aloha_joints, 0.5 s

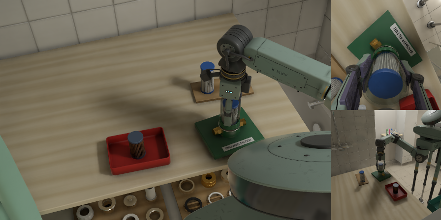R joints 73 112 -76 106 -65 96 -17, 658 -117 98, 0 0 -100, -81 58 0, 54. Torso joints 608. Camera -120 273 1021, 67 -17 -72, -31 -95 -6
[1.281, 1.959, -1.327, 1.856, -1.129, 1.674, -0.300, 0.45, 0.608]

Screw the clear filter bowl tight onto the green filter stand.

[1.279, 1.970, -1.337, 1.848, -1.119, 1.674, 0.812, 0.38, 0.606]
